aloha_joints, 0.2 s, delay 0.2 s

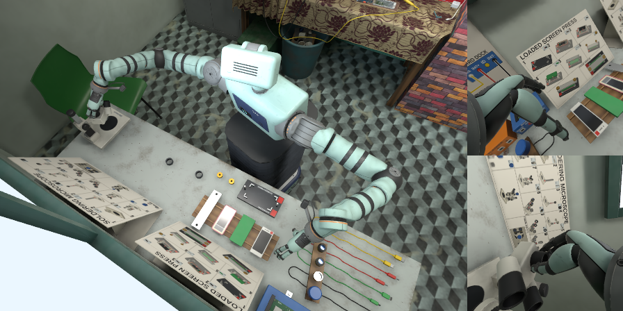R joints 44 80 -1 93 94 -87 1, 586 -487 272, 27 -42 -87, 87 49 3, 25, tips 15 22 107, 18 61 107, 2 59 109. L joints -28 80 56 119 117 -76 49, 404 435 229, 5 -31 -95, -99 -10 -2, 81, tips 13 10 103, 18 -89 104, 3 -90 105. Torso joints 169. Base. Camera 601 457 1159, -29 -37 -89, -72 69 -5
[-0.492, 1.401, 0.983, 2.082, 2.036, -1.326, 0.849, 1.00, 0.013, 0.010, 0.103, 0.018, -0.089, 0.104, 0.003, -0.090, 0.105, 0.770, 1.394, -0.017, 1.625, 1.632, -1.516, 0.026, 0.31, 0.015, 0.022, 0.107, 0.018, 0.061, 0.107, 0.002, 0.059, 0.109, 0.169, 0.000, 0.000, 0.000]

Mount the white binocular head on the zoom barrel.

[-0.492, 1.400, 0.982, 2.082, 2.036, -1.326, 0.848, 1.00, 0.013, 0.010, 0.103, 0.018, -0.089, 0.104, 0.003, -0.090, 0.105, 0.856, 1.430, -0.095, 1.446, 1.509, -1.557, 0.168, 0.13, 0.014, 0.053, 0.097, 0.018, 0.045, 0.104, 0.003, 0.045, 0.104, 0.169, 0.000, 0.000, 0.000]
